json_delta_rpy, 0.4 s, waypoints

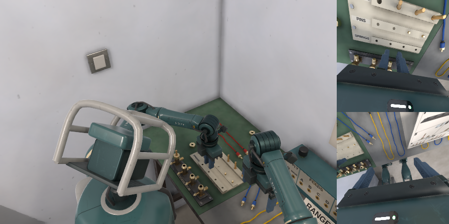R 413 -51 267, 0 0 -100, 0 -100 0, 110. L 419 259 80, -1 0 -100, 10 -99 0, 20. Base. Camera -5 -517 1096, 26 73 -64, 92 -39 -8

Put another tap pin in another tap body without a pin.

{"right": {"position": {"x": 0.1, "y": 0.0, "z": -0.1}}, "left": {"position": {"x": 55.9, "y": -30.9, "z": -25.0}, "rotation": {"roll": 0.0, "pitch": -0.4, "yaw": 0.0}}}
